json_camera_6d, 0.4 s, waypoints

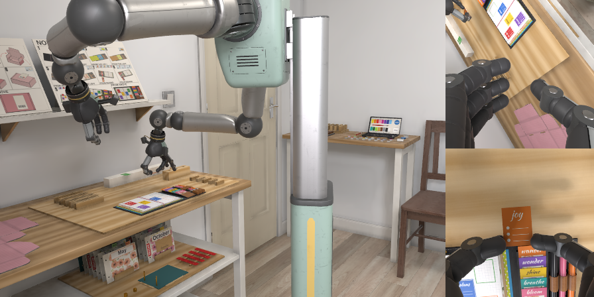R -280 101 1760, -14 92 36, 62 -20 75, 23, tips 0 -23 129, 23 94 136, 0 18 131, -23 93 137. L -363 -41 1245, 10 66 74, 7 74 -67, 22, tips 0 21 145, 23 -19 146, 0 -19 146, -23 -19 147. Base. Camera 1300, -3 -98 -19
{"right": {"position": [-0.280, 0.101, 1.760], "rotation": [-0.769, -0.333, 0.546, 0.624, -0.203, 0.755], "gripper": 0.023, "thumb": [0.000, -0.023, 0.129], "index": [0.023, 0.094, 0.136], "middle": [0.000, 0.018, 0.131], "ring": [-0.023, 0.093, 0.137]}, "left": {"position": [-0.363, -0.041, 1.245], "rotation": [0.993, -0.116, -0.027, 0.068, 0.739, -0.670], "gripper": 0.022, "thumb": [0.000, 0.021, 0.145], "index": [0.023, -0.019, 0.146], "middle": [0.000, -0.019, 0.146], "ring": [-0.023, -0.019, 0.147]}, "base": [0.000, 0.000, 0.000]}

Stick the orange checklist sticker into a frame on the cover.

{"right": {"position": [-0.220, 0.143, 1.663], "rotation": [-0.781, -0.193, 0.594, 0.624, -0.233, 0.746], "gripper": 0.009, "thumb": [0.000, -0.021, 0.128], "index": [0.023, 0.093, 0.136], "middle": [0.000, 0.014, 0.129], "ring": [-0.023, 0.093, 0.137]}, "left": {"position": [-0.362, -0.041, 1.244], "rotation": [0.993, -0.116, -0.027, 0.068, 0.738, -0.671], "gripper": 0.023, "thumb": [0.000, 0.021, 0.145], "index": [0.023, -0.019, 0.146], "middle": [0.000, -0.019, 0.146], "ring": [-0.023, -0.019, 0.147]}, "base": [0.000, 0.000, 0.000]}
